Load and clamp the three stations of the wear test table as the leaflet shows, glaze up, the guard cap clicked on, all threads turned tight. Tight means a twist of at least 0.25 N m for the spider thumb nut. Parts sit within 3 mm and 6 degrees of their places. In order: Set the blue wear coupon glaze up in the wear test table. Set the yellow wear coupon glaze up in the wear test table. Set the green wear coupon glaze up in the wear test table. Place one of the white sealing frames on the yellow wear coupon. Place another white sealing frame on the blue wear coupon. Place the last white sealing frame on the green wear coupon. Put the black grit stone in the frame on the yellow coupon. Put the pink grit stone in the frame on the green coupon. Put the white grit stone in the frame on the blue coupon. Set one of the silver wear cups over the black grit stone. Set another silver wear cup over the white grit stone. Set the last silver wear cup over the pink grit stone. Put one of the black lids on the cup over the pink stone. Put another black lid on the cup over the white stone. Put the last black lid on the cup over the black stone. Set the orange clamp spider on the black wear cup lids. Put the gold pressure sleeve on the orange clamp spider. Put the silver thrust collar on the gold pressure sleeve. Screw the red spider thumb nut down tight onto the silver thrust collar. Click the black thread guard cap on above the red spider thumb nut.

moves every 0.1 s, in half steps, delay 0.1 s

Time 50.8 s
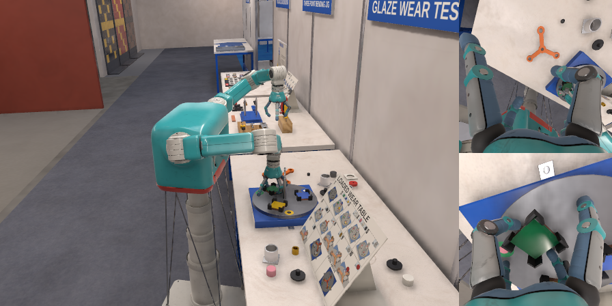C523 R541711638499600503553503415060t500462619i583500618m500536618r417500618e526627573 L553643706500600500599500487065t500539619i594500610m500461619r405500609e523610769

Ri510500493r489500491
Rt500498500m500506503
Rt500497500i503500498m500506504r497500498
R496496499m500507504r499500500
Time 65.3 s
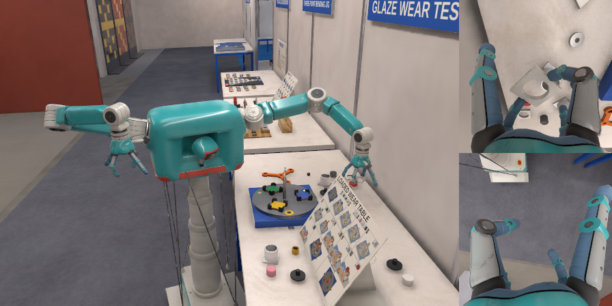C523 R399643557500600500453500412065t500461620i595500610m500539620r406500611e334600587 L639701635500600500433500425051t500532614i579500620m500468613r425500622e597620688

R500498500
hold
hold
hold
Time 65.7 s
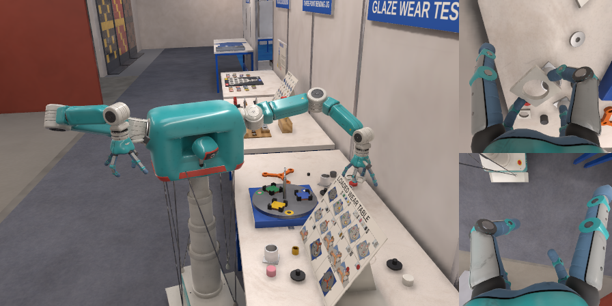C523 R400643557500600500453500412065t500461620i595500610m500539620r406500611e334600587 L639701635500600500434500425051t500532614i579500620m500468613r425500622e597620688

L492472491 B500500500
L479448473500498500500
L454438455500494500500
L434446436500494500500
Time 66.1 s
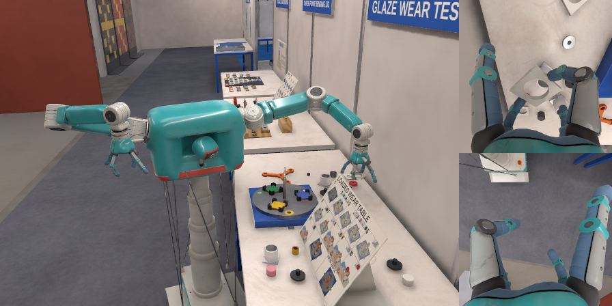C523 R399643558500600500453500412065t500461620i595500610m500539620r406500611e334600587 L636694632500600500435500424051t500532614i579500620m500468613r425500622e597618689

L416458425500494500500
L406470423500492500500
L399480427500492500500
L393486433499492499500
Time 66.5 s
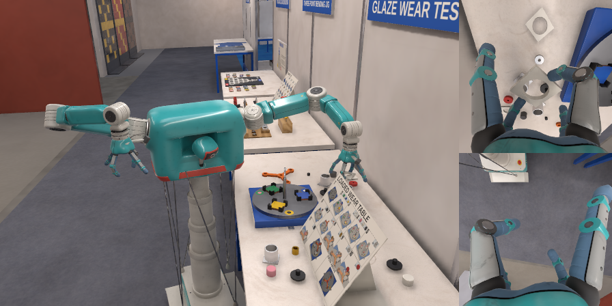C523 R400643558500600500453500412065t500461620i595500610m500539620r406500611e334600587 L617686615500600500439500421051t500532614i579500620m500468613r425500622e597617685

L390494441499490499500
L386502446499490501500e502508449
L383508452499490501500
L382514459500490500500
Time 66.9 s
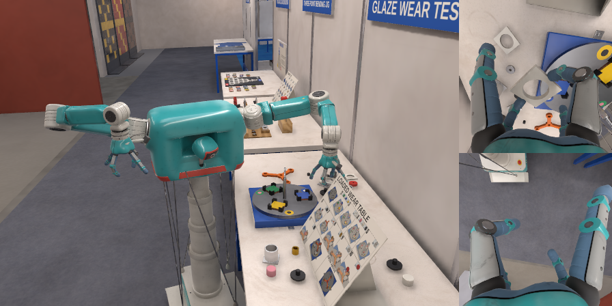C523 R400643558500600500453500412065t500461620i595500610m500539620r406500611e334600587 L592686603500600500444500417051t500532614i579500620m500468613r425500622e598619675

L381522470500490500500
L381526479499492501500
L380534490499492501500
L385542502499492501500
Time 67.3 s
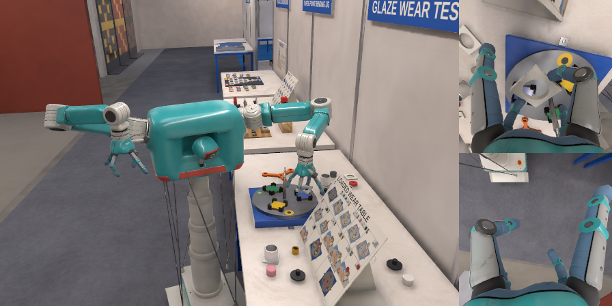C523 R400643558500600500453500412065t500461620i595500610m500539620r406500611e334600587 L566692596500600500450500414051t500532614i579500620m500468613r425500622e598624662

L399546514500494500500
L417544522500494500500
L439536523
L460526518499498501500
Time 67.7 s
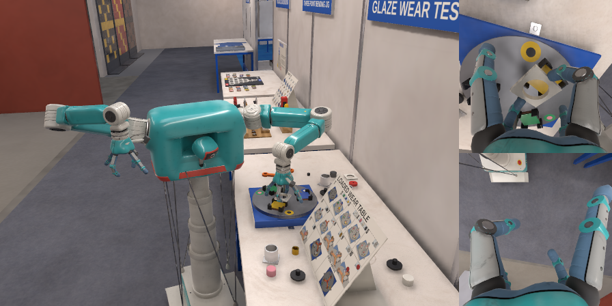C523 R400643557500600500453500412065t500461620i595500610m500539620r406500611e334600587 L546702599500600500454500411051t500532614i579500620m500468613r425500622e596632651

L480514510
hold
L500498503
hold
